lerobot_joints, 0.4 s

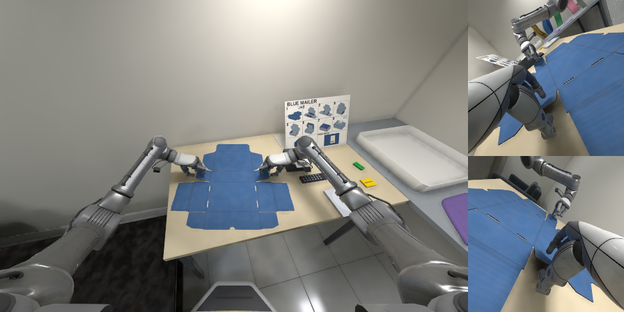R joints 34 34 -24 80 94 -76 -68, 637 -170 27, 0 31 -95, 0 95 31, 22, tips 15 25 123, 17 78 124, 7 47 80, -11 43 72. L joints 33 31 -18 80 90 -81 -69, 635 184 25, 0 -30 -95, 0 95 -30, 22, tips 15 -24 122, 17 -77 123, 7 -47 80, -11 -43 71. Torso joints 764. Base. Head 0 45. Camera 138 0 665, 70 0 -71, 0 -100 0
{"right_j1.pos": 34.3, "right_j2.pos": 33.6, "right_j3.pos": -24.0, "right_j4.pos": 80.3, "right_j5.pos": 93.8, "right_j6.pos": -76.5, "right_j7.pos": -67.8, "right_grip.pos": 21, "right_thumb_x.pos": 15.4, "right_thumb_y.pos": 24.5, "right_thumb_z.pos": 122.6, "right_index_x.pos": 17.1, "right_index_y.pos": 77.7, "right_index_z.pos": 123.9, "right_middle_x.pos": 6.6, "right_middle_y.pos": 47.0, "right_middle_z.pos": 79.9, "right_ring_x.pos": -10.7, "right_ring_y.pos": 43.5, "right_ring_z.pos": 71.8, "left_j1.pos": 32.6, "left_j2.pos": 31.2, "left_j3.pos": -18.1, "left_j4.pos": 79.7, "left_j5.pos": 90.1, "left_j6.pos": -81.4, "left_j7.pos": -68.7, "left_grip.pos": 21, "left_thumb_x.pos": 15.4, "left_thumb_y.pos": -24.3, "left_thumb_z.pos": 121.8, "left_index_x.pos": 17.1, "left_index_y.pos": -77.3, "left_index_z.pos": 123.4, "left_middle_x.pos": 6.6, "left_middle_y.pos": -47.0, "left_middle_z.pos": 80.3, "left_ring_x.pos": -10.6, "left_ring_y.pos": -43.5, "left_ring_z.pos": 71.4, "t1.pos": 764.1, "forward.pos": 0.0, "left.pos": 0.0, "turn_left.pos": 0.0, "pan.pos": 0.0, "tilt.pos": 45.0}

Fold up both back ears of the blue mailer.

{"right_j1.pos": 34.1, "right_j2.pos": 32.8, "right_j3.pos": -24.1, "right_j4.pos": 78.5, "right_j5.pos": 93.7, "right_j6.pos": -76.1, "right_j7.pos": -69.5, "right_grip.pos": 21, "right_thumb_x.pos": 15.8, "right_thumb_y.pos": 24.7, "right_thumb_z.pos": 122.4, "right_index_x.pos": 16.3, "right_index_y.pos": 77.8, "right_index_z.pos": 123.9, "right_middle_x.pos": 6.7, "right_middle_y.pos": 47.0, "right_middle_z.pos": 80.5, "right_ring_x.pos": -10.7, "right_ring_y.pos": 44.2, "right_ring_z.pos": 71.3, "left_j1.pos": 32.5, "left_j2.pos": 30.6, "left_j3.pos": -18.3, "left_j4.pos": 77.9, "left_j5.pos": 90.1, "left_j6.pos": -81.0, "left_j7.pos": -70.4, "left_grip.pos": 21, "left_thumb_x.pos": 15.6, "left_thumb_y.pos": -24.3, "left_thumb_z.pos": 121.7, "left_index_x.pos": 17.0, "left_index_y.pos": -77.9, "left_index_z.pos": 123.5, "left_middle_x.pos": 6.6, "left_middle_y.pos": -47.0, "left_middle_z.pos": 79.5, "left_ring_x.pos": -10.6, "left_ring_y.pos": -43.5, "left_ring_z.pos": 71.5, "t1.pos": 764.1, "forward.pos": 0.1, "left.pos": 0.1, "turn_left.pos": 0.0, "pan.pos": 0.0, "tilt.pos": 44.9}
